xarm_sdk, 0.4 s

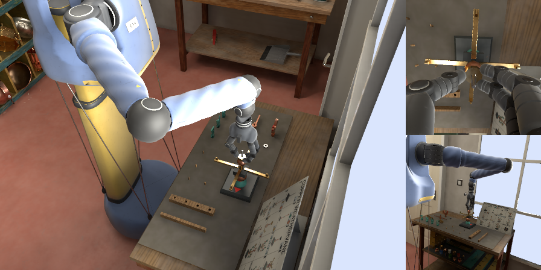R 679 -253 223, 1 0 -100, 99 -11 1, 21, tips 0 -24 177, 15 20 177, -15 18 178. Base. Camera 887 -1278 1413, -24 65 -72, 95 32 -3
arm.set_servo_cartesian([678.5, -252.9, 223.3, 179.3, -0.3, 84.0])
arm.set_gripper_position(117)
arm.move_thumb(0.0, -24.4, 176.9)
arm.move_index(15.2, 20.3, 176.8)
arm.move_middle(-15.2, 17.8, 177.7)
base.move(0.0, 0.0, 0.0)

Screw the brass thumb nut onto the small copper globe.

arm.set_servo_cartesian([678.1, -252.7, 221.3, 179.3, -0.4, 83.5])
arm.set_gripper_position(113)
arm.move_thumb(0.0, -25.5, 176.9)
arm.move_index(15.2, 21.2, 176.8)
arm.move_middle(-15.2, 18.8, 177.7)
